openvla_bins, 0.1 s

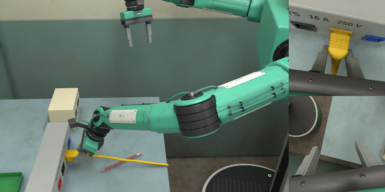R -18 -207 1269, 13 94 33, -90 24 -35, 70. L -240 216 1191, -55 69 47, -3 -58 82, 33. Camera 1709, 0 -82 -57

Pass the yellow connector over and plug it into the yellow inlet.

128 128 128 128 128 128 162 127 128 128 128 128 128 0
